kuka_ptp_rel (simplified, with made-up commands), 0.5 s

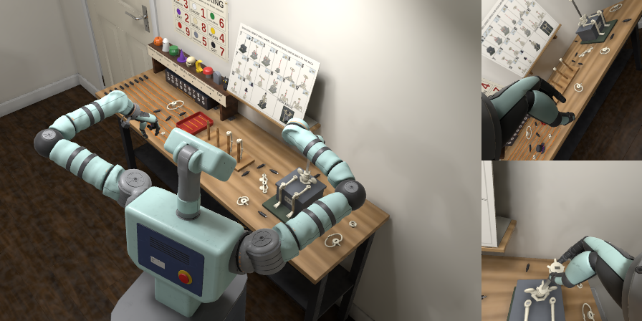R joints 100 54 -69 97 96 -113 156, 616 -143 270, 28 25 -93, 66 -75 -1, 11, tips 13 22 104, 13 54 105, 6 38 54. L joints 95 123 -85 114 143 -63 -13, 404 426 250, 0 -1 -100, -82 57 0, 14, tips 13 -21 105, 13 -58 106, 6 -37 62. Torso joints 210. Base. Camera -630 -553 1409, 64 36 -68, 50 -87 1

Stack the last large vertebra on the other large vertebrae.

R: PTP_REL {A1 -3.93, A2 -0.71, A3 -1.27, A4 1.69, A5 -5.03, A6 2.79, A7 1.34}
R: GRIP(0.0)
L: GRIP(13.8)
